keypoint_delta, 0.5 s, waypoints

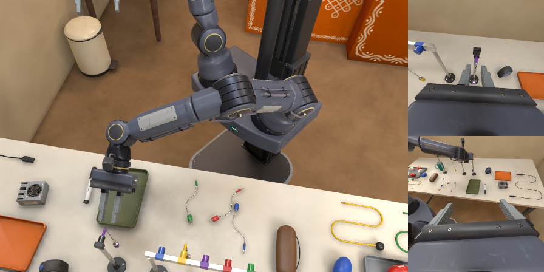R -342 688 967, 7 50 -86, -100 1 -7, 110. L -251 866 333, -15 50 -85, -98 0 18, 24. Camera 1090, 0 83 56, 100 0 0

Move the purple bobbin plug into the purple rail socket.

R500500500500500500500500500 L495506472
